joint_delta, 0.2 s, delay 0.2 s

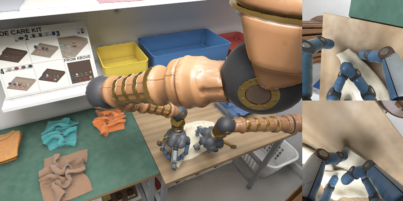R joints 65 28 -133 107 1 -81 -18, 435 -11 21, 34 0 -94, -1 100 0, 40, tips 0 -30 179, -21 0 142, 0 30 179, -72 0 179. L joints 41 67 -134 102 64 -63 -45, 418 171 24, -21 6 -98, 52 85 -6, 27, tips 0 34 179, 72 0 179, 0 -12 179, 21 0 143. Torso joints 574. Base. Camera -108 506 920, 73 -27 -64, -34 -94 1

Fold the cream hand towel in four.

R499500500498500502500501t500500500i500500501m500500500r500500500 L499498499496499501499501t500500500i500500500m500500500r500500500 B500500500
